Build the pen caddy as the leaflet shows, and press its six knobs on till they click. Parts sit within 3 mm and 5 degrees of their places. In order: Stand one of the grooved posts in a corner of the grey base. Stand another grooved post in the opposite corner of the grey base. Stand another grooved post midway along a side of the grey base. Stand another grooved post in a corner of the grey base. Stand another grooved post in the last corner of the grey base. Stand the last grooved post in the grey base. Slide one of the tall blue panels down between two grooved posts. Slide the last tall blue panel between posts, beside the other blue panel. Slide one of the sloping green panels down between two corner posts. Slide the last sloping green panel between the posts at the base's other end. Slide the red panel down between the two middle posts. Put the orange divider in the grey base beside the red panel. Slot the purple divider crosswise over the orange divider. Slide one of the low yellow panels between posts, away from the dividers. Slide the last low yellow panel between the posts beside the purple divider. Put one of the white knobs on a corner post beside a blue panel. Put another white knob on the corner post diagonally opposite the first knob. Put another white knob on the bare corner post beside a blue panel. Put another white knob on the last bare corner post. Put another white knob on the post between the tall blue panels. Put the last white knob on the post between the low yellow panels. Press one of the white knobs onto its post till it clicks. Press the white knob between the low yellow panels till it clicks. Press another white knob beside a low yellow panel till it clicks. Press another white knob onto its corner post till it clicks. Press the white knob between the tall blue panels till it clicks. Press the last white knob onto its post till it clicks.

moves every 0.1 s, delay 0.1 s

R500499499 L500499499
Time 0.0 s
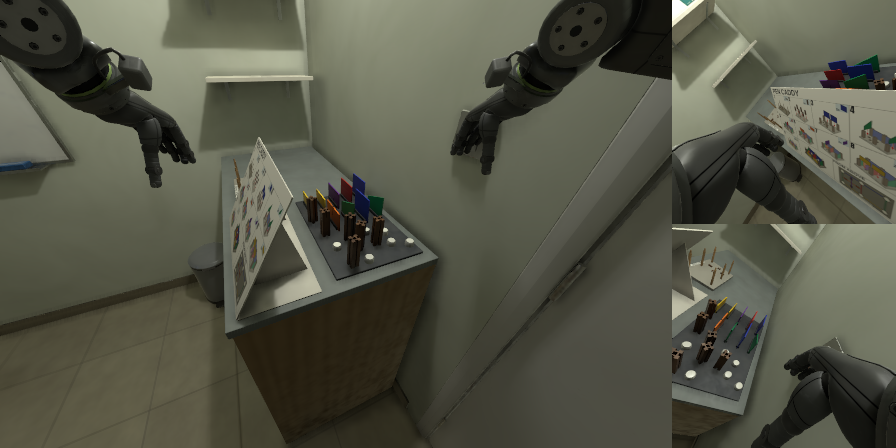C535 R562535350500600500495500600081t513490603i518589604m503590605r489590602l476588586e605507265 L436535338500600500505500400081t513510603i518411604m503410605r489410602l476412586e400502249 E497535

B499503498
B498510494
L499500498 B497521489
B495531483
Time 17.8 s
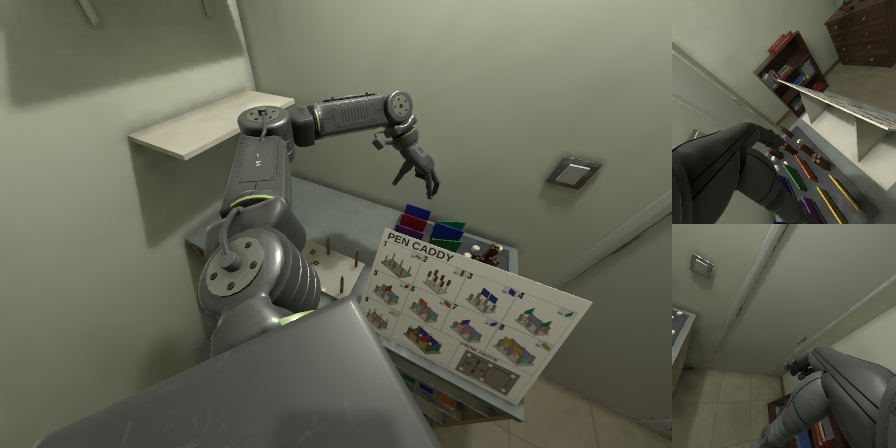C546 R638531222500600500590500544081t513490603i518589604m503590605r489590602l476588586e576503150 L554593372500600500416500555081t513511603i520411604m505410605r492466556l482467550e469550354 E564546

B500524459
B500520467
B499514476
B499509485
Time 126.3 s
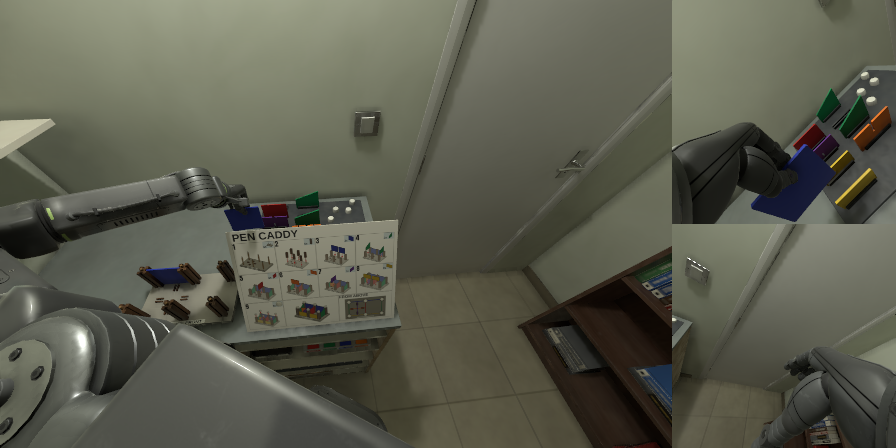C549 R609530314500600500539500592081t513490603i518589604m503590605r489590602l476588586e610502218 L434616363501600507499507400000t514467604i518456606m504457604r489460602l478460591e385557285 E523549

L452486448501503500500
L452486448501503501500
L452487448502503501500e501503419
L455491451501503501500e506499427
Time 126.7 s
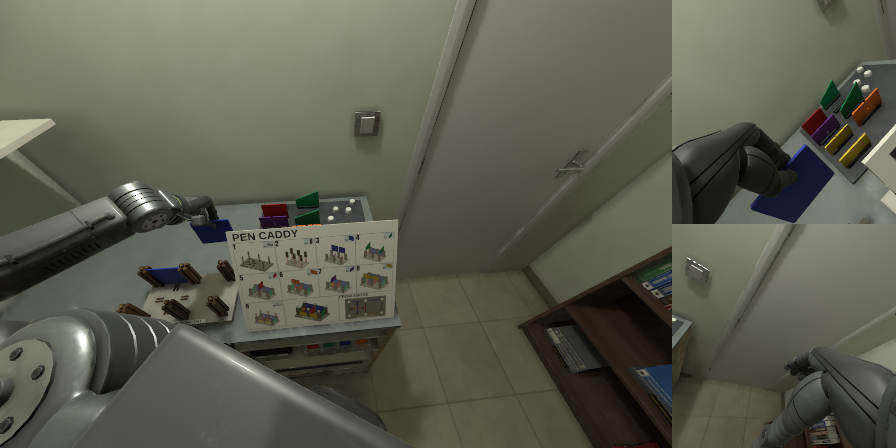C548 R609530314500600500539500592081t513490603i518589604m503590605r489590602l476588586e610502219 L419612347501600509496509400000t514467604i518456606m504457604r489461602l478460591e379563258 E523549

L465505462501502500500e508501446
L477520475
L489528487
L495526495
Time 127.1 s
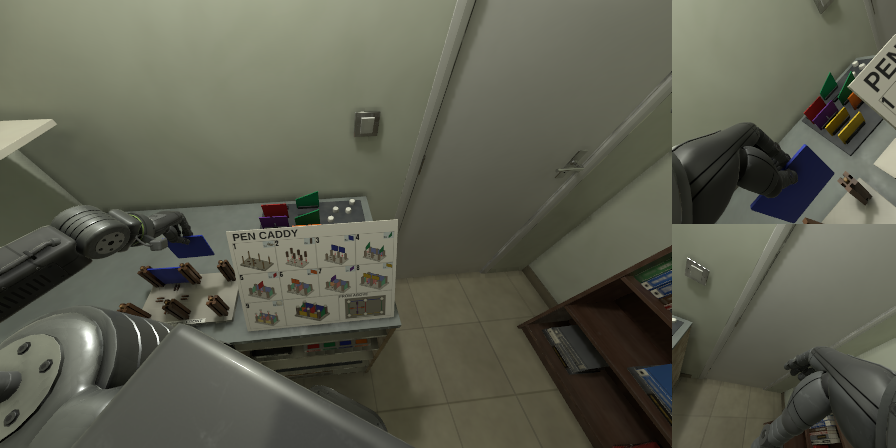C548 R609530314500600500539500592081t513490603i518589604m503590605r489590602l476588586e610503220 L408614336501599510494510401000t514467604i518456606m504457604r489461602l478460591e381563239 E523549

L499517498
hold
hold
hold
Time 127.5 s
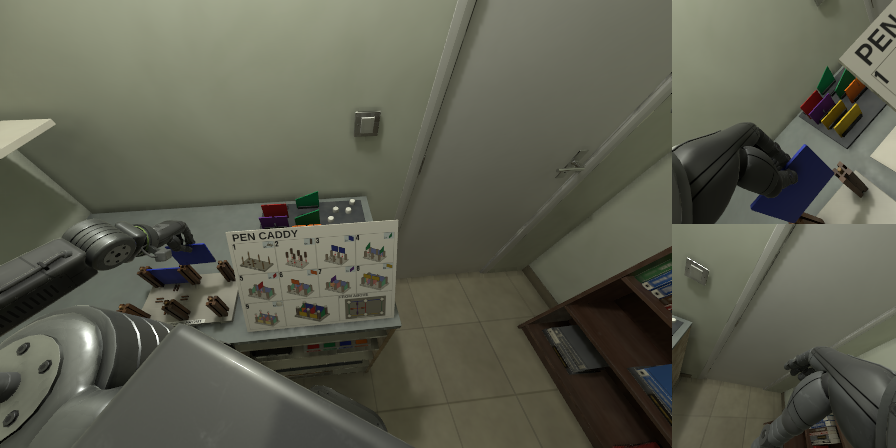C548 R609530314500600500539500592081t513490603i518589604m503590605r489590602l476588586e610502219 L407620335501599510494510401000t514467604i518456606m504457604r489461602l478460591e382564238 E523549

hold
L500499499
L500501500500502501500
L500504502499505502500t501471485m499503499r502505497
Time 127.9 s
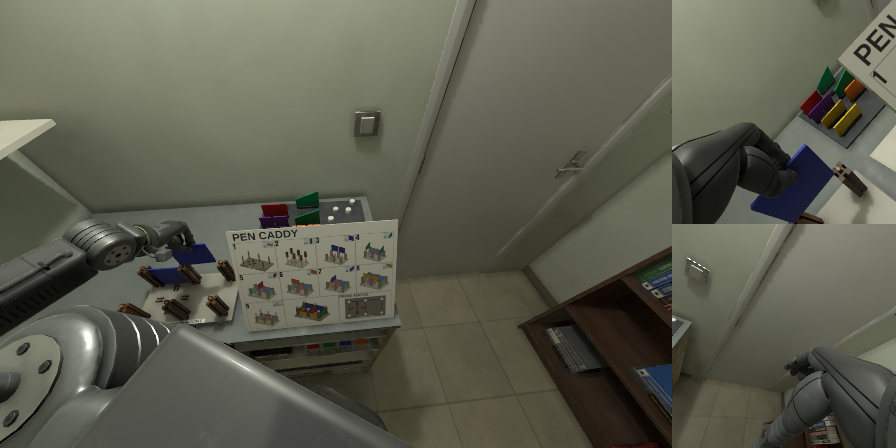C548 R609530314500600500539500592081t513490603i518589604m503590605r489590602l476588586e610503219 L407620335501599510494510401000t514467604i518456606m504457604r489461602l478460591e382564238 E523549

L501506502499506503500
L501504502499505502500
L500503500r500503498
L500503499
